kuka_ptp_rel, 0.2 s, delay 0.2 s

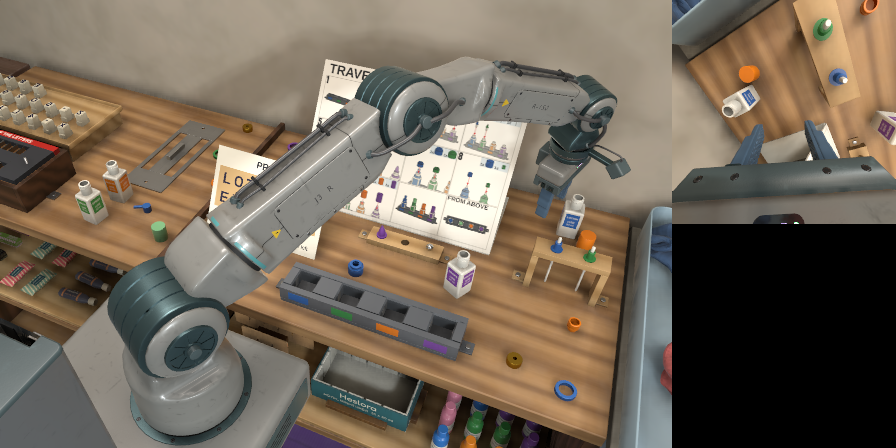R joints 28 60 -16 51 20 65 67, 657 -384 130, 13 1 -99, -93 34 -12, 54. Torso joints 527. Base. Camera -251 -364 832, 66 31 -68, 42 -91 0

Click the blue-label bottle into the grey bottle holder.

PTP_REL {A1 0.64, A2 2.19, A3 -1.07, A4 -2.63, A5 5.77, A6 -2.25, A7 16.28}
